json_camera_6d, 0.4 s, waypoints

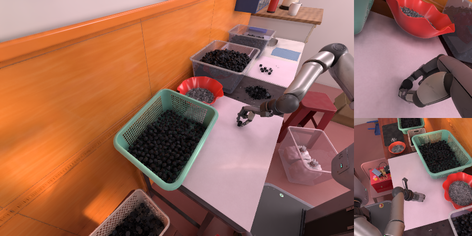R 296 19 726, -34 76 56, -40 -65 65, 8, tips 13 24 104, 13 52 106, 5 37 59, -8 34 53. Camera 556, 0 -70 -71
{"arm": {"position": [0.296, 0.019, 0.726], "rotation": [-0.852, 0.001, -0.524, -0.398, -0.652, 0.645], "gripper": 0.008, "thumb": [0.013, 0.024, 0.104], "index": [0.013, 0.052, 0.106], "middle": [0.005, 0.037, 0.059], "ring": [-0.008, 0.034, 0.053]}}

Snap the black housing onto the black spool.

{"arm": {"position": [0.296, 0.019, 0.727], "rotation": [-0.823, 0.035, -0.567, -0.457, -0.634, 0.624], "gripper": 0.000, "thumb": [0.013, 0.027, 0.104], "index": [0.013, 0.049, 0.105], "middle": [0.005, 0.037, 0.060], "ring": [-0.008, 0.034, 0.053]}}
